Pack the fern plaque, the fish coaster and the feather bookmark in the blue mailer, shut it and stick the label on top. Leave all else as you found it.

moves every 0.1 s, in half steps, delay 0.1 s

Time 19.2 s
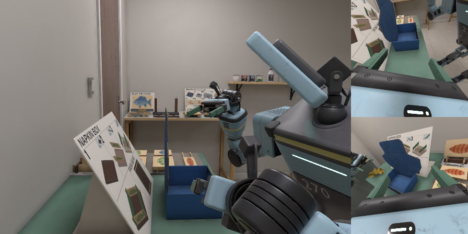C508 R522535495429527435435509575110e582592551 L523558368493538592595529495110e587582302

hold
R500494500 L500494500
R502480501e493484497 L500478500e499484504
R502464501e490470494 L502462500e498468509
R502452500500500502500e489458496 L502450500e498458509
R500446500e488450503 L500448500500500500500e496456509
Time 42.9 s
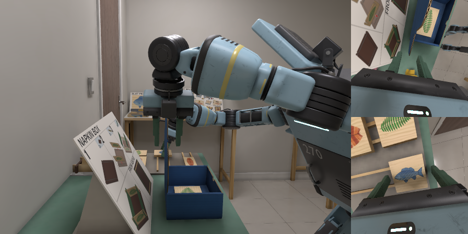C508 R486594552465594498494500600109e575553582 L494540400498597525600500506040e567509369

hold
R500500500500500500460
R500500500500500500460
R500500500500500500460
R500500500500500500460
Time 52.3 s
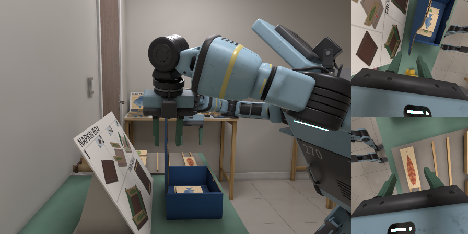C508 R518574520502595470400500494074e575539584 L494540400498597525600500506040e567509369

R497580497
R498584499
R498566500
R500546500
R500530500e502502501
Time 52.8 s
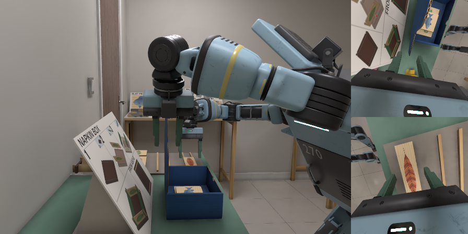C508 R517590519502595470400500494074e576544584 L494540400498597525600500506040e567509369

R500518500
R498510500
R500506500
hold
R500500500500500500460
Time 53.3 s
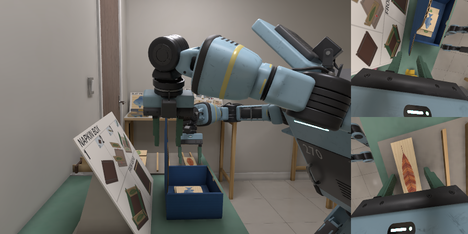C508 R517595519502595470400500494074e577545585 L494540400498597525600500506040e567509369

R500500500500500500460
R500500500500500500460
R500500500500500500460
R500500500500500500490
R500500500500500500490
R500500500500500500490
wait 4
R500476500
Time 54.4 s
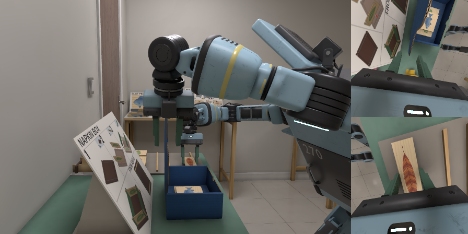C508 R518595519502595470400500494049e577545585 L494540400498597525600500506040e567509369

R500450500
R501438498
R502438489
R503444462
R503450434
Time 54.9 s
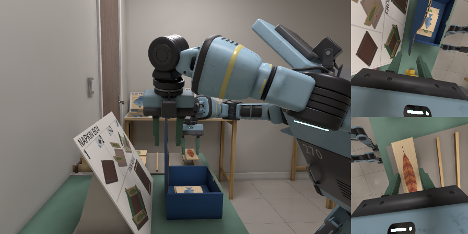C508 R518583518502595470400500494049e575542584 L494540400498597525600500506040e567509369

R503458415
R501466409e450486452
R498476410
R492484412
R487490409
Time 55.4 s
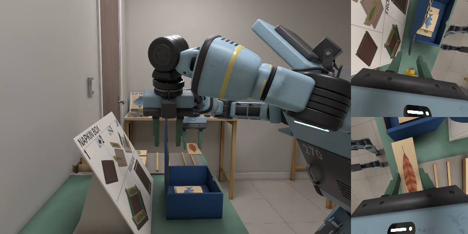C508 R518572497502595470400500494049e563539572 L494540400498597525600500506040e567510369

R485494411
R487498425
R489500443
R492500465
R496498482
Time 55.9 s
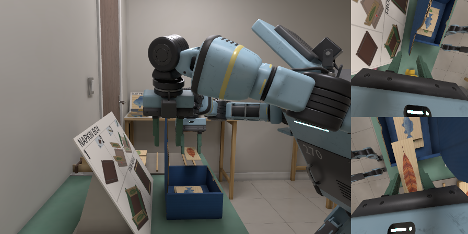C508 R514571475502595470400500494049e552538556 L494540400498597525600500506040e567510369

R498498492
hold
hold
hold
R496504458
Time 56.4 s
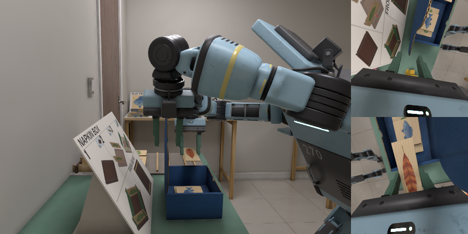C508 R514571473502595470400500494049e551538554 L494540400498597525600500506040e567510369

R493508415
R490510396
R490512397
R493518407
R494528423
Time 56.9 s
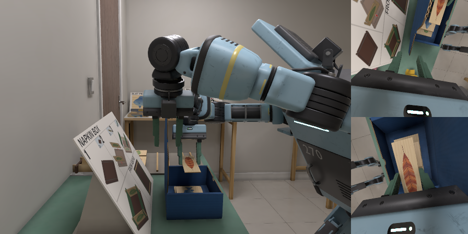C508 R512574450502595470400500494049e545538536 L494540399498597525600500506040e567510369

R494548450
R496564474
R500560490
R500544498
R500530500500502500500
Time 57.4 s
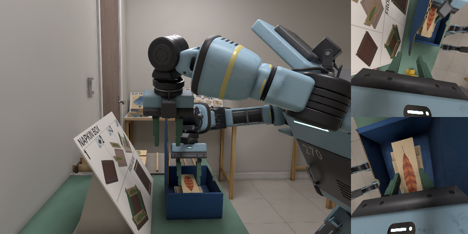C508 R511587440502595470400500494049e544544526 L494540400498597525600500506040e567510369

R500522500
R500514500
R498506500500500500512
R498504500
hold
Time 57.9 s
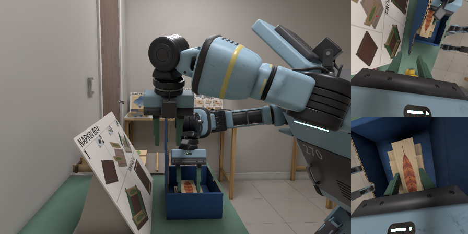C508 R511591440501595470400500495057e545547526 L494540400498597525600500506040e567510369

hold
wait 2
R501466506
R501428514
R501412533
R504418552502498500500
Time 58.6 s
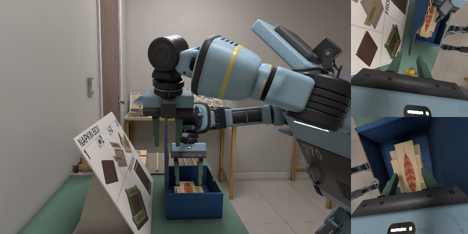C508 R511583442501595470400500495061e544543527 L494540400498597525600500506040e567510369

R503422565e505454546
R503426567502500500500
R504428569504500501500
R501430567
R501428566504500499500
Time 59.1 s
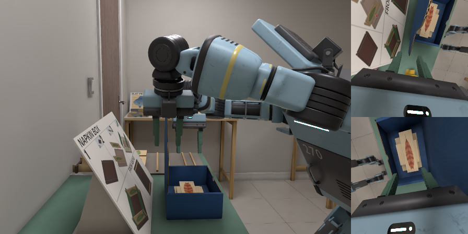C508 R512562458501596472400499494061e546532539 L494540400498597525600500506040e567510369

R497432566
R483440559
R466452549502500500500
R442466534
R427480523
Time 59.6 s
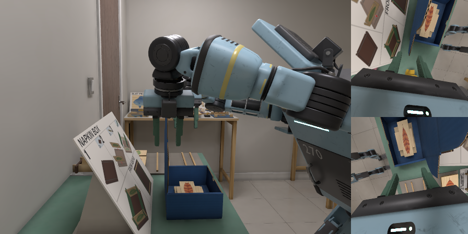C508 R508545475501596473400500495061e549524546 L494540400498597525600500506040e567509369

R429490514
R443496509500500500479
R462498505
R480500503
R492500500
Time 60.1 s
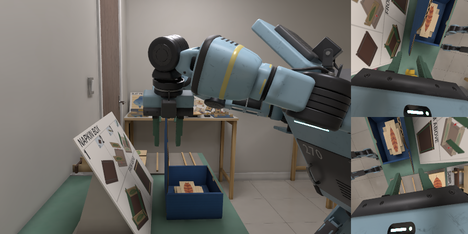C508 R492542479502597474400500495040e547519537 L494540400498597525600500506040e567509369

hold
hold
hold
R493520497500498500500 L501518512502502500500
R490540492 L502538524
